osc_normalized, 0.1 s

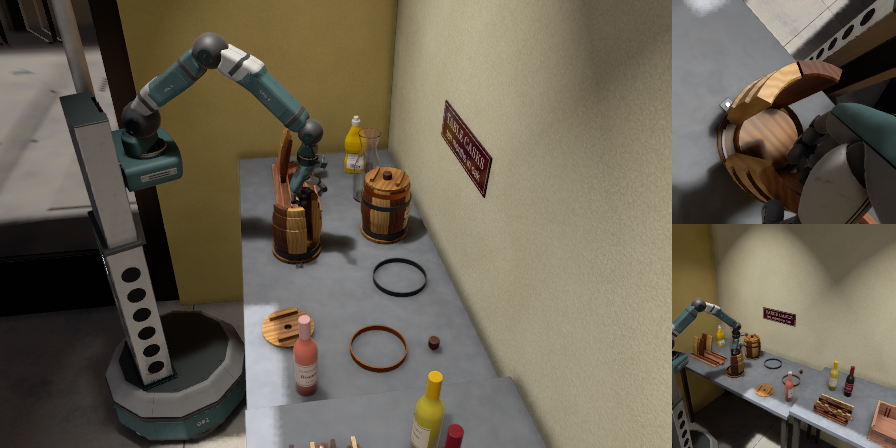R 465 -359 190, 49 -13 -86, -80 31 -50, 25, tips 16 19 107, 17 75 107, 6 43 74. Base. Camera -247 -1673 1169, 42 70 -58, 86 -51 1

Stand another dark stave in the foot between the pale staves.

[0.001, 0.000, 0.084, 0.000, 0.000, 0.000, 0.48, 0.000, 0.000, 0.000, 0.000, 0.000, 0.000, 0.000, 0.000, 0.000, 0.000, 0.000, 0.000]
